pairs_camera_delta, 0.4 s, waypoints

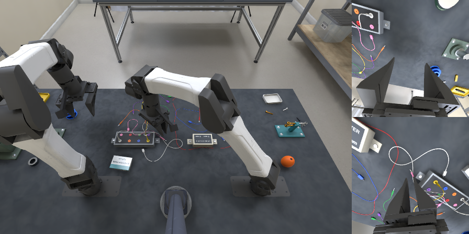R -49 64 679, 5 69 72, -70 54 -47, 15. L -360 -11 648, 5 58 81, -100 6 2, 75. Head 0 54. Camera 635, 0 -58 -81

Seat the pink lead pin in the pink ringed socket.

R: position x=-6 y=+15 z=+11 rotation rx=+2.4 ry=-5.1 rz=-12.3 | L: position x=+0 y=+0 z=+0 | head pan=+0.1 tilt=+0.0
